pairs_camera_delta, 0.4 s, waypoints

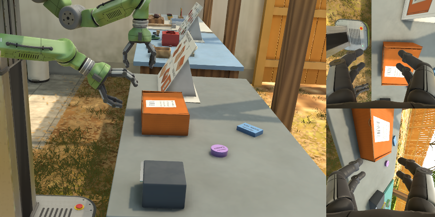R -130 -56 1327, 80 53 27, 59 -77 -25, 79, tips 19 -48 146, 18 48 147, -18 48 146, -18 -47 147. L -99 -184 1533, -5 93 35, 100 2 9, 80, tips 18 48 147, 18 -48 147, -18 -48 147, -18 48 146. Base. Camera 1384, 6 -93 -36

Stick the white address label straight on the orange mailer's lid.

R: position x=+0 y=+0 z=+0 rotation rx=+0.0 ry=+0.0 rz=+0.1 grip=+1 thumb thumb_x=+0 thumb_y=+0 thumb_z=+0 index index_x=+0 index_y=+0 index_z=+0 middle middle_x=+0 middle_y=+1 middle_z=+0 ring ring_x=+0 ring_y=+0 ring_z=+0 | L: position x=-24 y=-23 z=+26 rotation rx=+0.4 ry=-0.2 rz=+0.6 grip=+1 thumb thumb_x=+0 thumb_y=+0 thumb_z=+0 index index_x=+0 index_y=+0 index_z=+0 middle middle_x=+0 middle_y=+0 middle_z=+0 ring ring_x=+0 ring_y=-1 ring_z=+0 | base forward=+0 left=+0 turn_left=+0.0
